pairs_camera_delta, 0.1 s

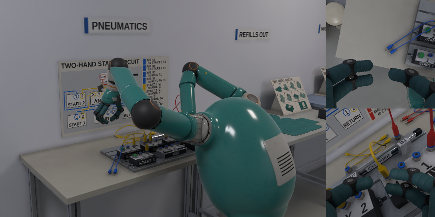R 23 127 1817, -41 25 88, 89 31 33, 20, tips 0 -19 130, 12 21 131, -12 14 130. L -221 53 1408, -23 89 41, 66 -17 73, 21, tips 0 20 130, 12 -19 131, -12 -18 130. Base. Camera 1489, 2 -97 -24

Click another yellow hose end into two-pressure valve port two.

R: position x=+14 y=-12 z=-29 rotation rx=+0.0 ry=+0.0 rz=-0.1 grip=+2 thumb thumb_x=+0 thumb_y=+0 thumb_z=-1 index index_x=+0 index_y=-2 index_z=-1 middle middle_x=+0 middle_y=+4 middle_z=+1 | L: position x=+0 y=+0 z=+0 grip=+1 thumb thumb_x=+0 thumb_y=+0 thumb_z=+0 index index_x=+0 index_y=+0 index_z=+0 middle middle_x=+0 middle_y=+1 middle_z=+0
